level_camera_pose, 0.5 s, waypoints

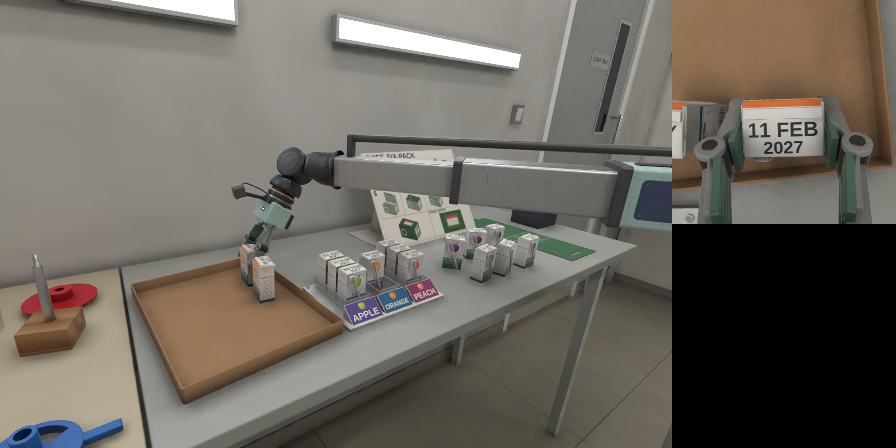R -182 320 729, -43 85 -29, -55 0 84, 46. Base. Camera 386, 1 31 95, 100 -3 0
R454580432457585471445500584046 B500500500

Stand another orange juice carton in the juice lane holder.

R463556431449585492483500599043
